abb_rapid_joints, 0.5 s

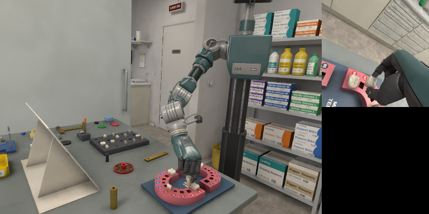R joints 36 21 -27 65 54 -61 -39, 644 -126 96, 1 1 -100, 68 73 1, 11, tips 15 28 124, 16 64 125, 6 45 62, -10 43 56, -22 42 51. Torso joints 906. Base. Camera 1257 -6 459, -92 -34 -21, -36 93 4
MoveAbsJ [36.2,20.5,-27.0,64.6,53.9,-61.0,-39.5], vmax, fine, tool0;
g_MoveTo 11.4;
Set_thumb [15.0,27.9,124.3];
Set_index [15.6,63.5,125.1];
Set_middle [6.3,45.1,62.5];
Set_ring [-10.2,43.1,55.9];
Set_little [-22.0,41.8,51.0];
Set_torso [905.7];
Set_base [0.0,0.0,0.0];

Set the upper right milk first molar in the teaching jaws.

MoveAbsJ [35.8,18.5,-27.3,58.6,54.0,-56.8,-43.0], vmax, fine, tool0;
g_MoveTo 0.0;
Set_thumb [15.9,36.4,122.4];
Set_index [16.1,56.3,122.8];
Set_middle [6.3,44.6,62.7];
Set_ring [-10.5,42.5,56.1];
Set_little [-21.6,41.9,51.2];
Set_base [0.0,0.1,0.0];
